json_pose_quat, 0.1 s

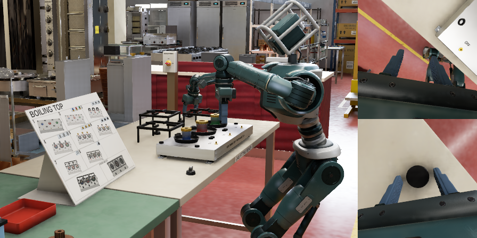R 425 -713 842, 15 -25 -96, -85 -52 1, 65. L 384 363 1012, 0 1 -100, 0 -100 -1, 55. Base. Camera 659 2232 1362, -6 -98 -18, -100 6 0
{"right": {"position": [0.425, -0.713, 0.842], "rotation": [0.075, 0.864, -0.482, 0.128], "gripper": 0.065}, "left": {"position": [0.384, 0.363, 1.012], "rotation": [0.003, -1.000, -0.002, 0.000], "gripper": 0.055}, "base": [0.000, 0.000, 0.000]}

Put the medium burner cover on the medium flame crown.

{"right": {"position": [0.425, -0.713, 0.843], "gripper": 0.025}}
